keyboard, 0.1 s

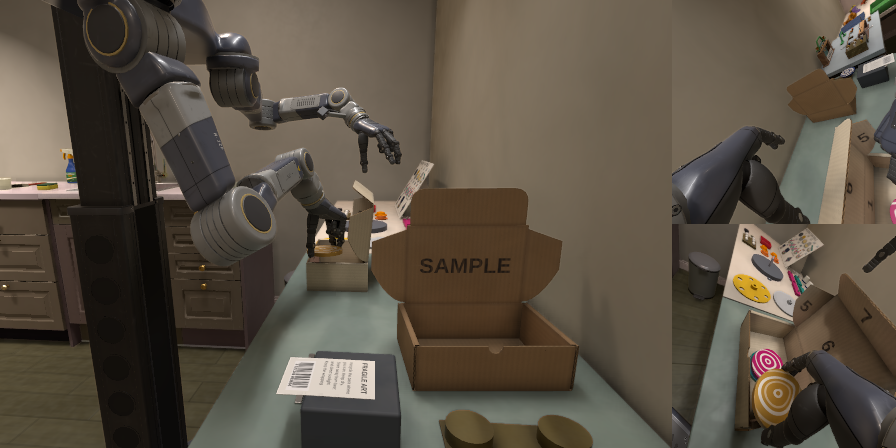R -32 254 902, 0 100 -1, 61 1 79, 83, tips 15 -1 125, 23 98 127, 6 97 126, -10 43 56, -22 42 51. L 115 54 1014, 20 97 -16, -59 25 77, 96, tips 15 12 123, 23 -105 125, 6 -106 126, -10 -40 66, -22 -39 60. Base. Camera 357, 0 21 98, 100 1 0

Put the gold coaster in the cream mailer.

R> d7 f5 w18 q2 x15
